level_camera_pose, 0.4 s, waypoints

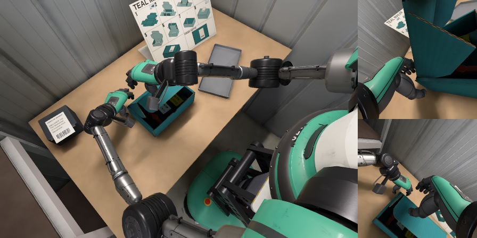R -119 465 320, -19 98 10, -85 -21 49, 60, tips 15 10 125, 20 84 126, 4 84 125, -12 85 122, -28 87 109. L -220 646 369, 6 96 27, -18 28 -94, 61, tips 15 -9 124, 21 -84 125, 4 -84 125, -12 -85 122, -27 -87 109. Base. Camera 1504, -1 90 43, 100 1 0
R470616330481598510415479549060t500500500i500500500m500500500r500500500l500500500 L445662342506596527482528406061t500500500i500500500m500500500r500500500l500500500 B500500500

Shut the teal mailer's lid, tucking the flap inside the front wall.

R473629327479597512416476548060 L447662340506596527483528405061m500500499
